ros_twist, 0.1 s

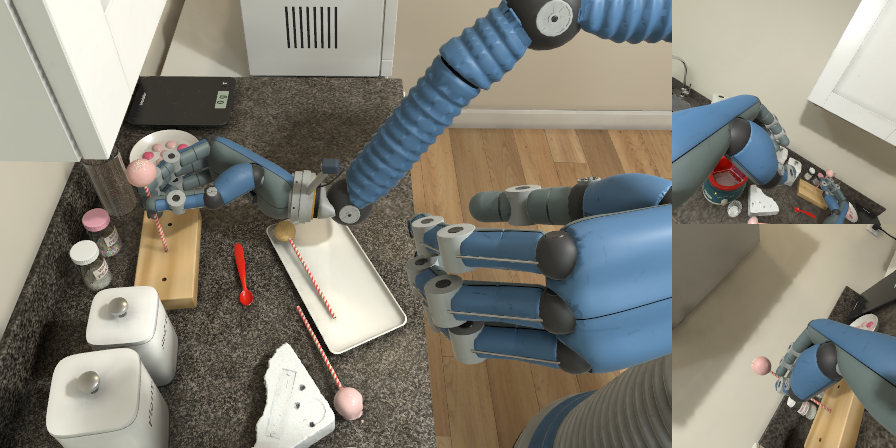R 1046 -183 167, 82 57 6, 57 -82 10, 1, tips 27 62 197, 37 90 199, 7 88 199, -22 85 194. L 653 129 482, 59 -62 -52, -77 -63 -13, 46, tips 26 -39 198, 37 -110 200, 7 -110 200, -22 -112 194. Camera 756 445 862, 1 -64 -77, -100 -1 0

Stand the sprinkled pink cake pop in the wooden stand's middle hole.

right_twist: {linear: {x: 0.000, y: 0.000, z: -0.009}, angular: {x: 0.00, y: 0.00, z: 0.00}}
right_gripper: {position: 0.000}
right_thumb: {thumb_x: 0.000, thumb_y: 0.000, thumb_z: 0.000}
right_index: {index_x: 0.000, index_y: 0.000, index_z: 0.000}
right_middle: {middle_x: 0.000, middle_y: 0.000, middle_z: 0.000}
right_ring: {ring_x: 0.000, ring_y: 0.000, ring_z: 0.000}
left_twist: {linear: {x: 0.000, y: 0.000, z: 0.000}, angular: {x: 0.00, y: 0.00, z: 0.00}}
left_gripper: {position: 0.045}
left_thumb: {thumb_x: 0.000, thumb_y: 0.000, thumb_z: 0.000}
left_index: {index_x: 0.000, index_y: 0.000, index_z: 0.000}
left_middle: {middle_x: 0.000, middle_y: 0.000, middle_z: 0.000}
left_ring: {ring_x: 0.000, ring_y: 0.000, ring_z: 0.000}
